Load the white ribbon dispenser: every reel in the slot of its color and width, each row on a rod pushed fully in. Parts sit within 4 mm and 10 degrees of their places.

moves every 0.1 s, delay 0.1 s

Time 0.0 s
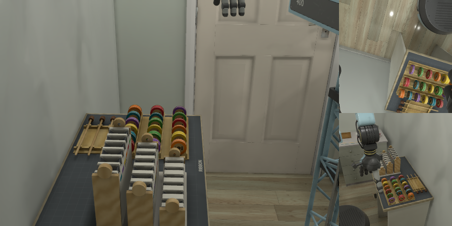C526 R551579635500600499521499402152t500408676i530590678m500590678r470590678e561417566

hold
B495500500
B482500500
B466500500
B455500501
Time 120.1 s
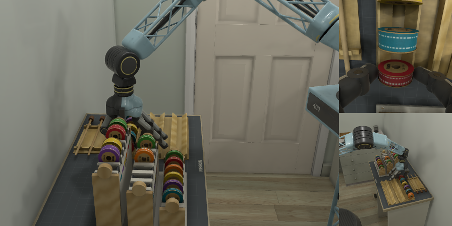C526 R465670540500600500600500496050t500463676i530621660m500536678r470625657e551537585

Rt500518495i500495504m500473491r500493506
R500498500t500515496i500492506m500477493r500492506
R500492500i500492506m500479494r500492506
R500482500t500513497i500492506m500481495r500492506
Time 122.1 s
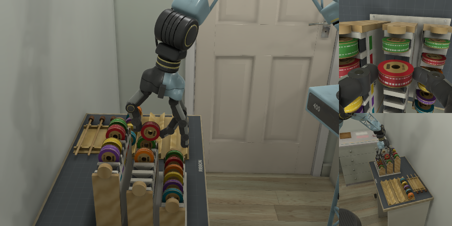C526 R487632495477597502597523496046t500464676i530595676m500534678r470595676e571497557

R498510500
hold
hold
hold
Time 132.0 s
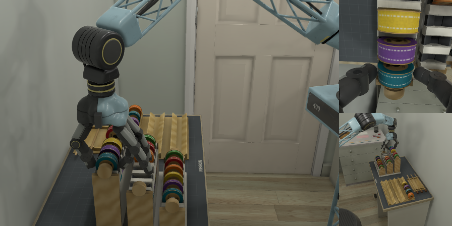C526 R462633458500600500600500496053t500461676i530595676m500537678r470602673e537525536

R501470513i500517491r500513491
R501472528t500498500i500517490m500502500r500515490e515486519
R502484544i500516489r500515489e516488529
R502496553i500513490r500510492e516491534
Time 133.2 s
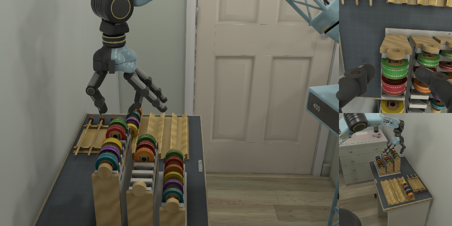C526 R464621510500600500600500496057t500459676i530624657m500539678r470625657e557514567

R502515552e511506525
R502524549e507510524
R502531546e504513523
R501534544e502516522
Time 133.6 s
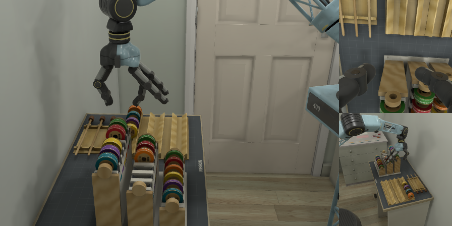C526 R465627532500600500600500496057t500459676i530624657m500539678r470625657e562517579

R502535543e502517521
R501534544e502518521
R502534543e501519521
R501536539e500520519
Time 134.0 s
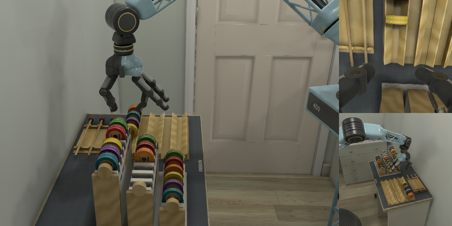C526 R466642550501600500600499496057t500459676i530624657m500539678r470625657e563524588

R502539533e497521516
R501535522501500500500e495519511
R500526511
R500515503
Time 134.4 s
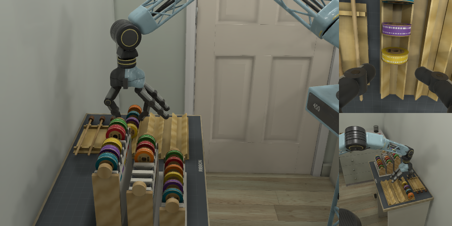C526 R466656563501600500600499496057t500459676i530624657m500539678r470625657e562533595

hold
hold
hold
hold
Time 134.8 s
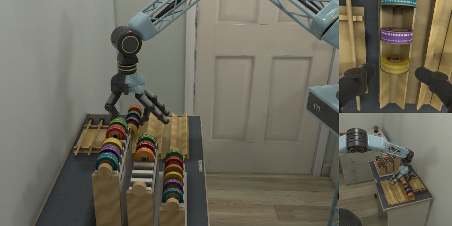C526 R466661565501600500600499496057t500459676i530624657m500539678r470625657e561535596

R500504500
R500509500
R500515499
R500518499t500502500m500498500
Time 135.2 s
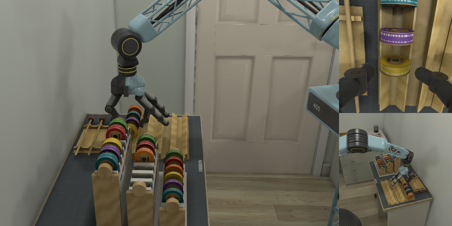C526 R466664565501600500600499496057t500459676i530624657m500539678r470625657e561535596

R500516500t500505500m500495500
R500511501m500495500
R500505500t500505500m500495500
Rt500506499i500499501m500491498r500499501
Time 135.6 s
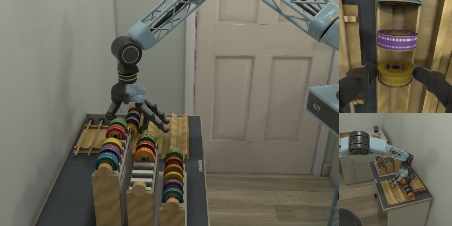C526 R466670565501600500600499496050t500462676i530624657m500535678r470625657e559539596

Rt500512497i500497503m500481495r500495504
Rt500516496i500494505m500475492r500491507
R500499500t500513497i500492506m500480494r500492506
R500492500i500492506m500481495r500492506
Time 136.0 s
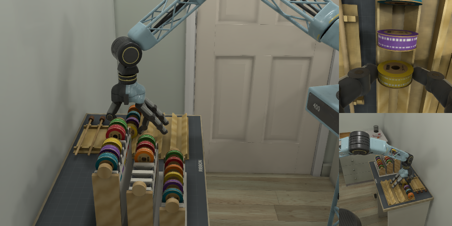C526 R466670565501600500600499496046t500464676i530622659m500533678r470620661e558539596

R500483499t500511498i500492506m500483496r500492505
R501468498t500510498i500492505m500485496r500492505e511484499
R503456495i500492505r500492505e515477497
R511455483500500501500t500509498i500492505m500486497r500492505e518469493
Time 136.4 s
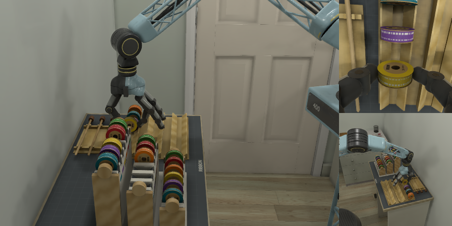C526 R466663564500600500600500496046t500464676i530612667m500533678r470610668e561535595

R518462468500500503500i500493504m500487497r500492505e519465488
R523469459500500504500t500508498i500493504r500492504e519464484
R525472456500500503500i500493504r500493504e518466482
R525474455500500503500m500488497r500494503e517467480
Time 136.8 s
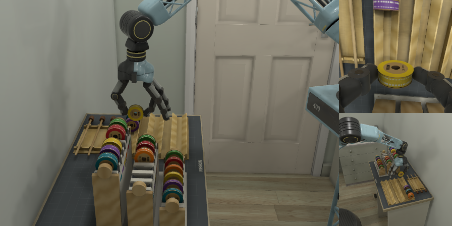C526 R472647553496600501600504496046t500464676i530603672m500533678r470600674e569521591

R525475454500500504500i500495503e518468479
R525475454499500504500i500496502
R524477453499500503500
R518481450500500503500
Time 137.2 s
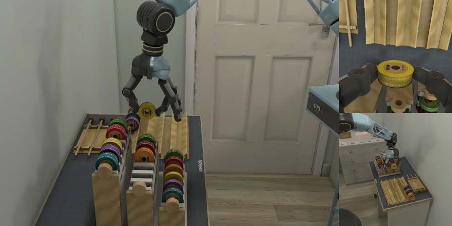C526 R484634532489599501599511496046t500464676i530596676m500534678r470595676e577507581

R512486446500500503500
R505492444499500503500
R501497443499499504500
R498500442500499504500e483497470
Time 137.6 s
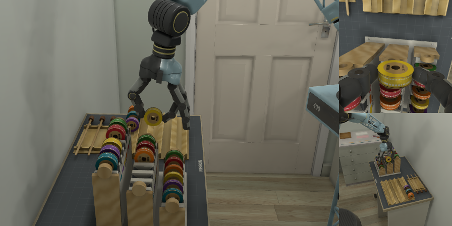C526 R489629509484599501599516495046t500464676i530595676m500534678r470595676e578498568

R498499442500500504500e482499469
R498499443500500504500e483499468
R498501446500500504500
R497509457499500503500
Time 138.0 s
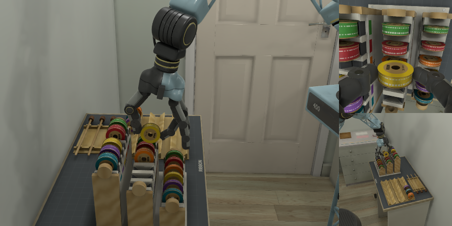C526 R488629485479598502598521496046t500464676i530595676m500534678r470595677e570497555

R494517472499500502500
R494521488
R496518497
R498509500
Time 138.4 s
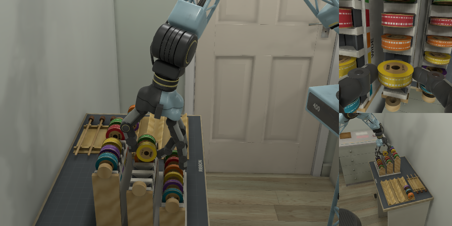C526 R486635475477597502597523496046t500464676i530595676m500534678r470595677e563500546

hold
hold
R500504501
R500508502
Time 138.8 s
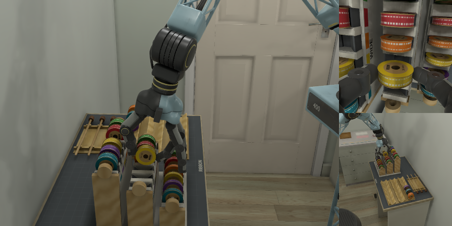C526 R485638475476597501597524496046t500464676i530595676m500534678r470595677e561501545

R499512501
R498512500
R497511500
R497508500t500506499m500490498
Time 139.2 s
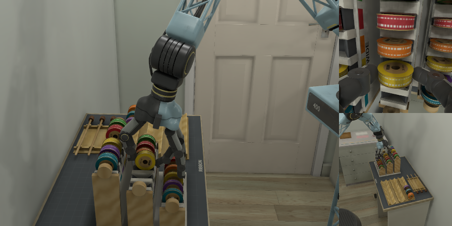C526 R485642475477597501597524496046t500464676i530595676m500534678r470595677e559503545

R499505500t500502500m500497500
R500503500t500499500m500501500
hold
Rt500499500m500501500
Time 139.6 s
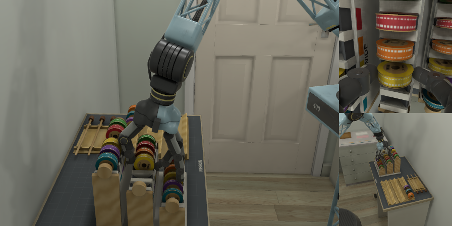C526 R484645475476597501597524496049t500462676i530595676m500535678r470595676e557504544

Rm500501500
Rt500498500m500502500
R500499500
R501493500t500498500
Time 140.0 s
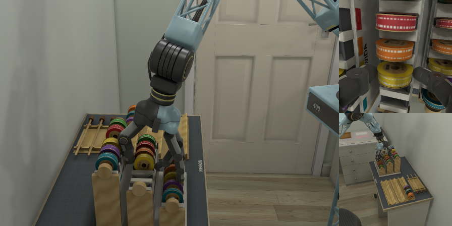C526 R484645475476597501597524496051t500461676i530595676m500536678r470595676e557504544

R503486502
R507475510i500507497m500501500r500507497e518488511
R509469520500500499500i500515492m500502500r500517491
R507478537500500498500t500499500i500517490r500522486
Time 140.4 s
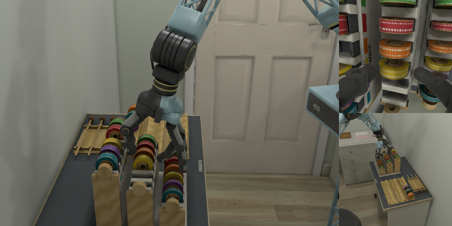C526 R486637478476597501597524496054t500460676i530599674m500537678r470599675e561501546

R503493550500500496500i500516490r500519487
R500501557500500496500i500514490r500512491
R500502558500500496500i500511491r500508493e515505537
R502501557500500496500i500507494
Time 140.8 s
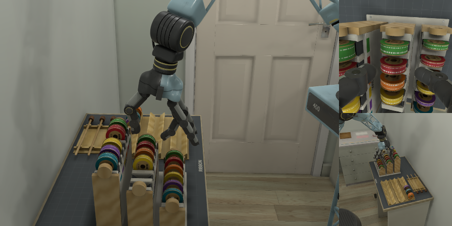C526 R487633496480598501598520496056t500460676i530617663m500539678r470620661e571498558

R501502556500500496500i500504496r500503497
R497504556500500496500r500502498
R493507555500500496500i500501499
R487513554500500496500
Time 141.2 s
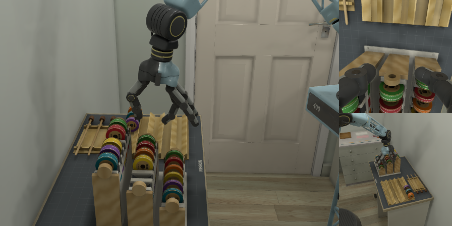C526 R487635522486599500599514496056t500459676i530624657m500539678r470624657e577501573

R483516552501500496500i500501500e494523529
R481518550501501496500e491526527
R480519550500501497500e490527524
R480519550500500497500e491527522
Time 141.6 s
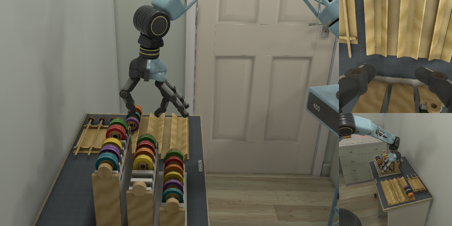C526 R480641544492600500600508496056t500459676i530625656m500539678r470624657e575511585

R481518550501500497500e490528521
R480518549501500497500
R480520548501500497500
R482524543501500497500
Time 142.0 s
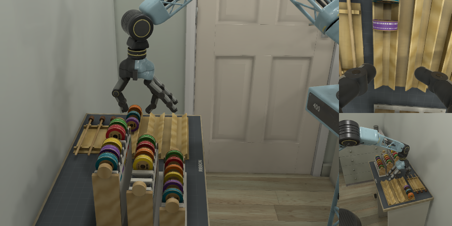C526 R472649565498600500600502496056t500459676i530625657m500539678r470624657e571523595

R486528535501501498500
R491526520
R497520508
R499509501
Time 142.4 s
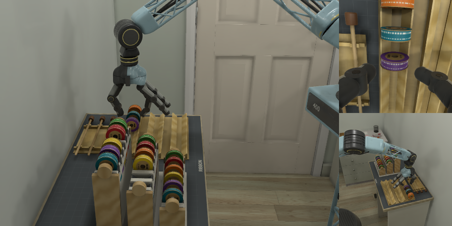C526 R467660578501600500600499496056t500459676i530625657m500539678r470624657e566535600

R500503500
R500500500500500500500
hold
hold
R500503500
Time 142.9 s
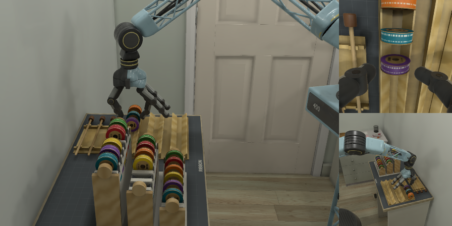C526 R466662578500600500600500496056t500459676i530625657m500539678r470624657e565536600

R500508499
R500514499
R500517499t500502500m500498500e496511504
R500515499t500505500m500495500
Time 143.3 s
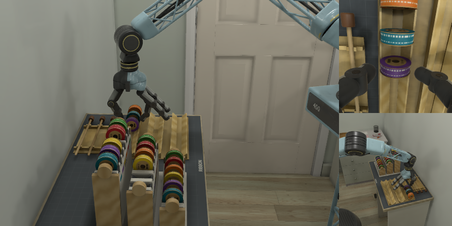C526 R466665578501600500600499496056t500459676i530625657m500539678r470624657e564537600

R500511499m500495500
R500505499t500502499m500497499
Rt500508498i500497502m500488497r500497503
Rt500513497i500493506m500479494r500494505
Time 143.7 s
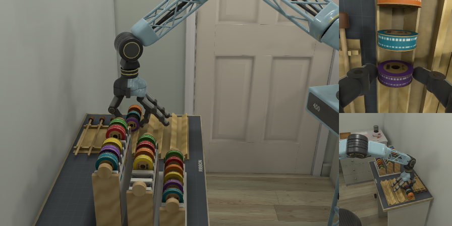C526 R466670577500600500600500496049t500463676i530625657m500535678r470624657e562541601

R500500500t500516496i500493506m500476493r500493506
R500499500i500492506r500492506
R500493500t500514497i500492506m500479495r500492506
R500484500t500513497i500492506m500481495r500492506
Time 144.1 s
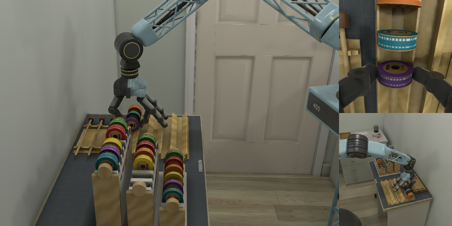C526 R466670577500600500600500496045t500464675i530617663m500533678r470617663e562541601

R501469498t500512497i500492505m500482495r500492505
R503458495t500511498i500492505m500484496r500492505
R508457483500500501500t500510498i500493504m500485496r500492505
R513464468500500502500i500493504r500492505e515470489
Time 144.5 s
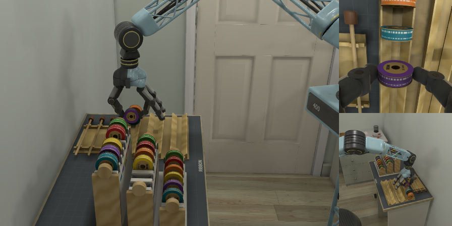C526 R467658577500600501600500496046t500464675i530607670m500533678r470607670e566534599

R518472457500500502500t500509498i500494503m500486496r500492504e514470487
R520477453500500503500i500495502m500486497r500494503e513471484
R520479452500500503500i500496502r500496502
R520479452499499503500i500496502r500496502
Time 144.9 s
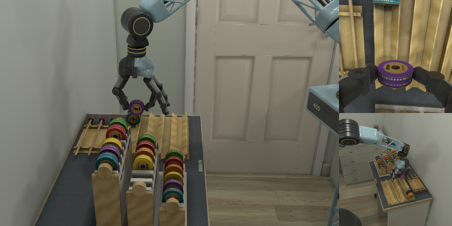C526 R473646563497600501600503495046t500464675i530600674m500533678r470599674e572520593

R520479452499499503500
R520480452500500502500
R520480452500500502500
R518481451499500503500
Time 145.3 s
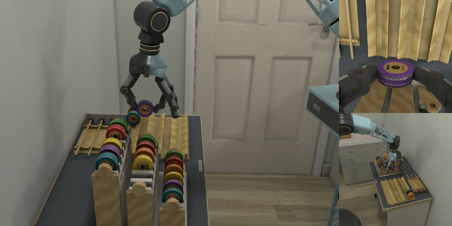C526 R482637541491600501600509496046t500464675i530596676m500534678r470595676e577508583

R515484449499500503500e504482477
R510488447499500503500i500499500m500487497e497487476
R503494445500500503500e490491473
R500497445500500503500t500508499
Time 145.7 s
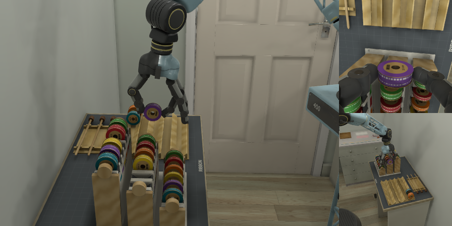C526 R488630519486599501599514496046t500464675i530595676m500534678r470595677e579499572

R499499444499499503500
R498500445499499503500
R498499445500500503500
R498499444500500503500
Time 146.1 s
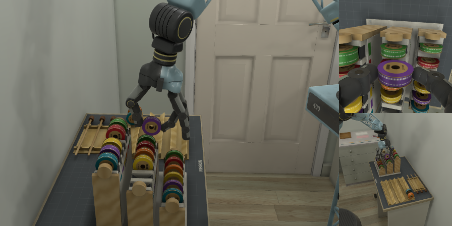C526 R488629496482598501598518496046t500464676i530595676m500533678r470595677e573497559

R499499444500500503500m500489497e483502468
R498501447500500504500t500507498e483504470
R496510460e482508476
R495519475
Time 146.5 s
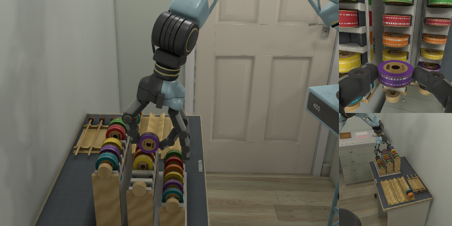C526 R487629475478598502598522496046t500464676i530595676m500534678r470595677e565498545

R494521490
R495516498499500501500t500509498m500487497
R498509501m500486497
hold
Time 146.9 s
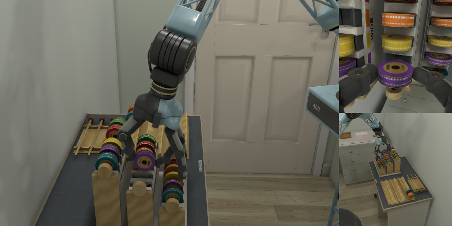C526 R485637466477597502597524496046t500464676i530595676m500534678r470595677e558502540

hold
hold
hold
R500503500
R501508500m500488497
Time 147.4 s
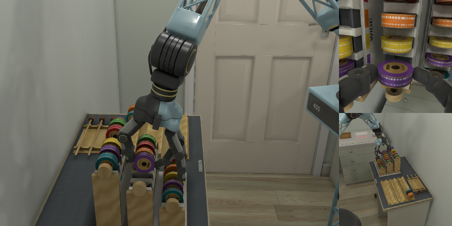C526 R485638466476597501597524496046t500464676i530595676m500533678r470595677e558503540

R500511500
R498512500
R497511500
R498509500t500506499m500490498
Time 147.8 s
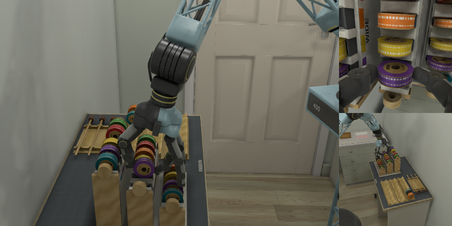C526 R484642466476597501597524496046t500464676i530595676m500533678r470595677e556504539

R499505500t500502500m500497500
R499502501t500499500m500501500
R499501500
R500501500t500499500m500501500
